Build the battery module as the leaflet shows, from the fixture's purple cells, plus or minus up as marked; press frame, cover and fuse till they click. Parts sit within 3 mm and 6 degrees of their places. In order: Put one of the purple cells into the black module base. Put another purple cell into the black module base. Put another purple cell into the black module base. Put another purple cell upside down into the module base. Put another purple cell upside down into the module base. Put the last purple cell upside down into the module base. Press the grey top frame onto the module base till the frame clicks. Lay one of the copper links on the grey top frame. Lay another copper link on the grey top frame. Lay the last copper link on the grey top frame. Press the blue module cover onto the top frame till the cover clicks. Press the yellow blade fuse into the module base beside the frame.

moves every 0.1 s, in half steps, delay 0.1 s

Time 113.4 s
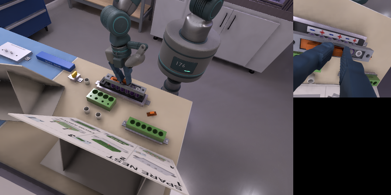C552 R499628368520598493592479466019e536500421

R502504499
R501502502
hold
R503498501
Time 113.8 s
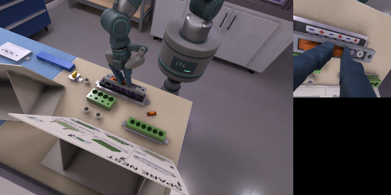C552 R499630368520598493592479466019e536501420

hold
hold
R504498503500500500510
R504498503500500500505
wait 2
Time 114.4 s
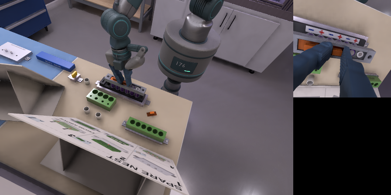C552 R499630368520598493592479466024e536501420

R501498502
R503484501
R508472498498500501513
R523458488498492501500
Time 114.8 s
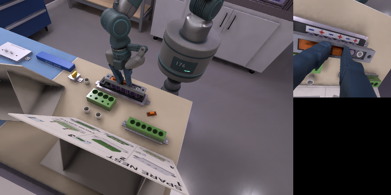C552 R499629368520598493592479466024e536500420

R542454477500484500500
R562464462500474500500
R576482450500468500500
R583498448500464500500
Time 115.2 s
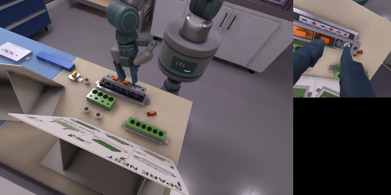C552 R507621363520598495595479476037e543496420

R579510449500464500500
R572530455500464500500
R563548462500464498500
R553566467498466498500
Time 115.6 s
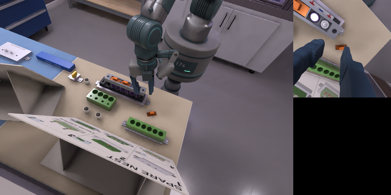C552 R523624352520598501598480502037e549498412

R544572473498468500500
R529562485498478500500
R515544495498490500500
R504520501
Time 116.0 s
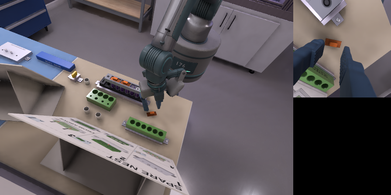C552 R532638346520598506595479524037e550506401

hold
hold
R500510500500500500491
R498522500
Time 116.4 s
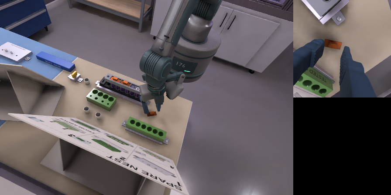C552 R533641346520598505595479525037e550508400

R498532500
R500534502
R502526502
R502516502
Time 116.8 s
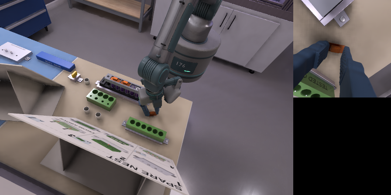C552 R532648346520598506595479525028e548512397

R502506502
R502500502498500500487
hold
R500500502
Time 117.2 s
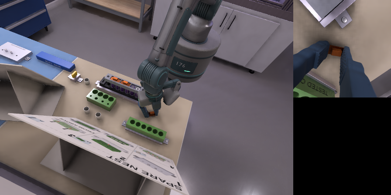C552 R532650346520598505595479525027e547513396

hold
hold
hold
R502498500500500502495
hold
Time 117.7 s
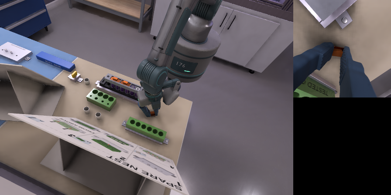C552 R532650346521598505594479525019e547513396

hold
hold
R502486502
R502468502500502500500
R497444506500508500500
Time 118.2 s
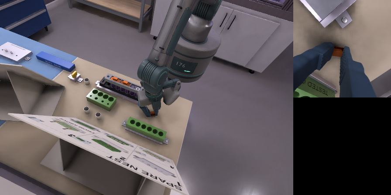C552 R532649346520598505595479525019e547513397

R493426509500514500500
R488412513500524500500
R484408519502530498500
R479410523502534498500
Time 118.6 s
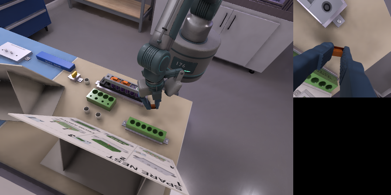C552 R530635347520598502597480515019e550504404

R472422524502536500500
R461454535500536500500
R449488548500534500500
R439510558502536500500
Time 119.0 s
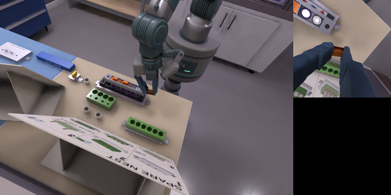C552 R524620353521598497597479489019e551495415

R438516558502534501500
R456522544501522502500
R477524523501512502500
R495516509501504502500
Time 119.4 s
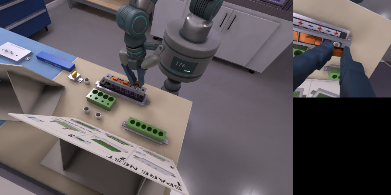C552 R511623363520598493592479468019e544495420

hold
hold
hold
R503502501
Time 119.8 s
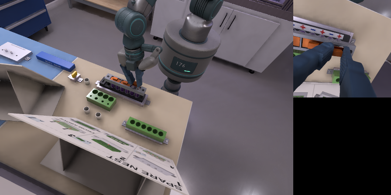C552 R510626364519598493592479466019e543496420

R502508499
R502510499
R502508499
R504508498
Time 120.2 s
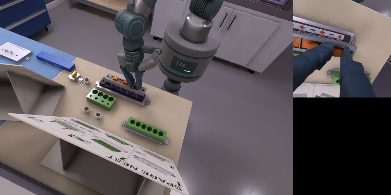C552 R510628364520598493592479466019e542497419

R504508498
R504506498
R503502501
hold
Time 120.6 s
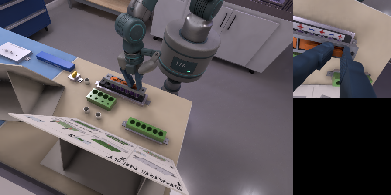C552 R510630363520598493592479466019e542498418

hold
hold
R503498501500502500510
R503498501500502500505
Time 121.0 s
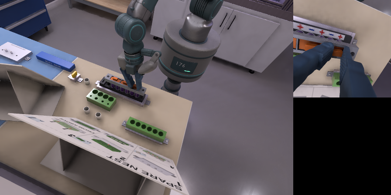C552 R510630364520598493592479466019e542498418

hold
hold
R503490501
R504474500
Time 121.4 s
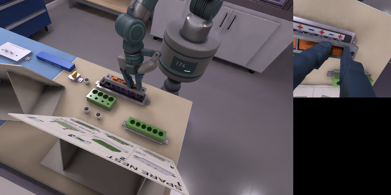C552 R510630363520598493591479465024e542498418

R492462506499494503532
R468458521499484503500
R441464535499474503500
R423476543497466503500
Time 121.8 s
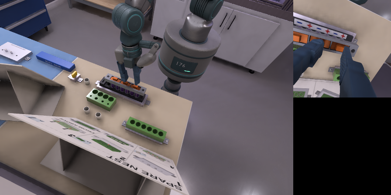C552 R506623366519598494594480472050e543496421

R415488547498462505500
R412494547498460507500
R412496548499460506500
R414500548499460506500
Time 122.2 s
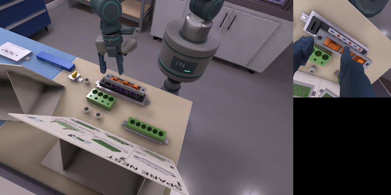C552 R487620375517599496599483500056e535498425

R414508547498462506500
R415514548498462508500
R413516546497462508500
R412518547499460508500
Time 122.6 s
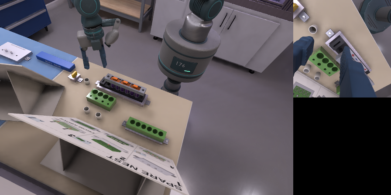C552 R468623385514599499595487529056e526503428

R413520548498460506500
R414520546497462508500
R414518545499462508500
R414516547498460508500
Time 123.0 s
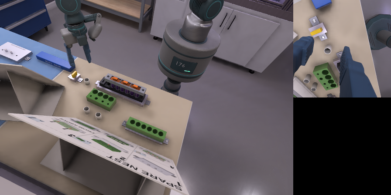C552 R449627394510600500583492555056e516512431

R413514547497460508500
R414514547497462508500
R413512546499462507500
R411510546498462507500
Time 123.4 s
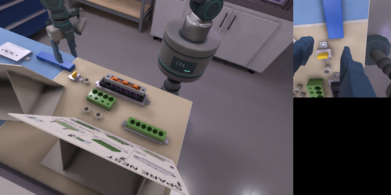C552 R430631404506600501564496577056e506522435

R412508547498462507500
R413508546497462507500
R431514536497468507500
R461524521498482505500
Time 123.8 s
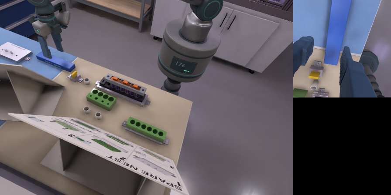C552 R409634414502600500538499592056e495540441

R487522510500492504500
hold
R503498501
R503496501
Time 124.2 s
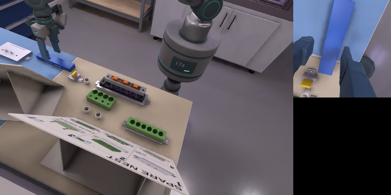C552 R407638415500600500535500594056e494543441

hold
R503502501
R503508501
R503520501
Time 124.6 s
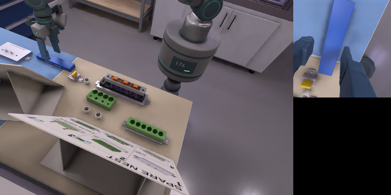C552 R407639415500600500535500594056e493544441

R502532499
R502540499
R504542500
R504532500501502502500
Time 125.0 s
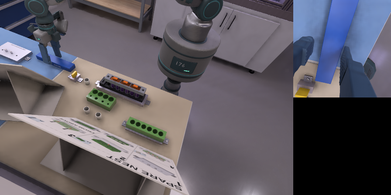C552 R407646415500600500535500594056e492547441

R503518501
R503506501500500500476
R502500499
hold
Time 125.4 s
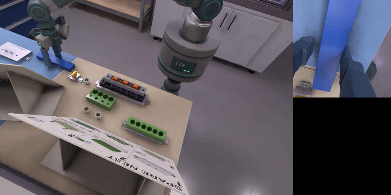C552 R406650414500600500535500594050e492550440

hold
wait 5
R505494502
hold
hold
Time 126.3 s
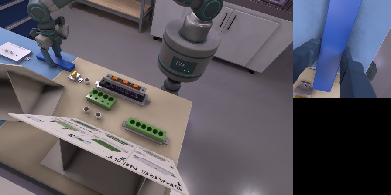C552 R407650414500600500535500594041e492550440

hold
R503480501
R506462500
R524442489
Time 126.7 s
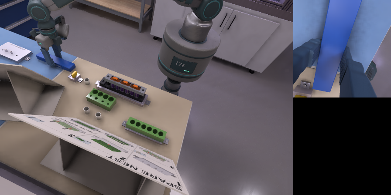C552 R407649414500600500535500594041e492550440

R544434475
R564430460
R578434453
R585438448
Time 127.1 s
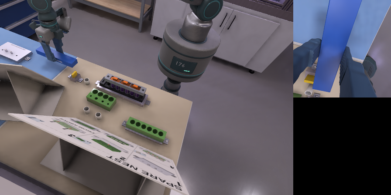C552 R414637409499600500535500594041e498534438

R587442447
R588452445
R590458444
R594466443
